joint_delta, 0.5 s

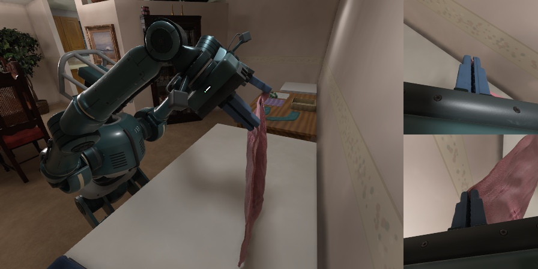R joints 133 6 -101 26 -66 78 -73, 651 -102 1282, 68 27 -68, -70 -1 -71, 3. L joints 135 6 -100 46 73 -89 58, 629 143 1293, 77 38 -51, 44 -90 0, 3. Torso joints 260. Base. Camera 724 -430 1422, -43 78 -46, 88 48 -2

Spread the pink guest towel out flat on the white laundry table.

R500500500500500500500503 L500500500500500500500498 B508500500
